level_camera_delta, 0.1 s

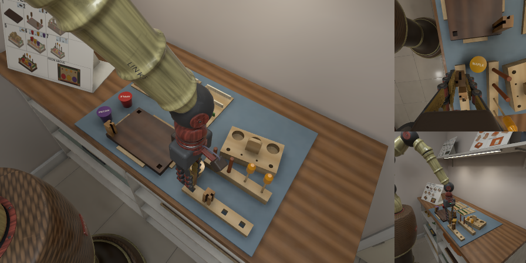R 0 596 303, 0 100 0, 65 0 76, 23. Base. Camera 695, 2 79 61, 100 -3 0

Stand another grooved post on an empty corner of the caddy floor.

R488501510500523500489 B500500500
